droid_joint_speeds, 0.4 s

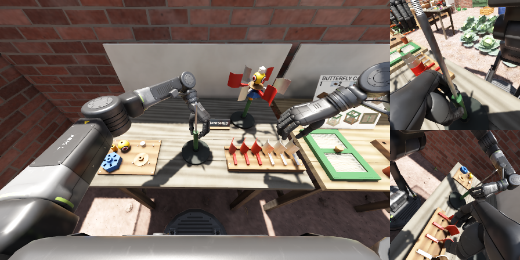R joints 69 81 -58 106 123 -85 -63, 345 -338 252, 0 0 -100, 1 100 0, 34, tips 15 22 124, 21 72 125, 4 71 125, -12 72 122, -28 74 109. L joints 81 7 -87 53 124 -94 -64, 430 -9 155, -35 19 -92, 47 88 1, 21, tips 15 -29 125, 21 -65 126, 4 -63 125, -13 -59 122, -28 -62 109. Torso joints 374. Base. Head 0 50. Camera 71 -4 612, 64 0 -77, 0 -100 0

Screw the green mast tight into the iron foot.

[-0.01, 0.00, 0.00, 0.00, 0.00, 0.00, -0.01, 0.64, 0.000, 0.000, 0.000, 0.000, 0.000, 0.000, 0.000, 0.000, 0.000, 0.000, 0.000, 0.000, 0.000, 0.000, 0.000, 0.02, 0.84, -0.16, 1.28, -0.31, 1.51, 1.79, 0.71, 0.000, 0.008, 0.000, 0.000, -0.004, 0.000, 0.000, -0.008, 0.000, 0.000, -0.019, 0.000, 0.000, -0.020, 0.000, 0.001, 0.000, 0.000, 0.000, 0.00, 0.00]
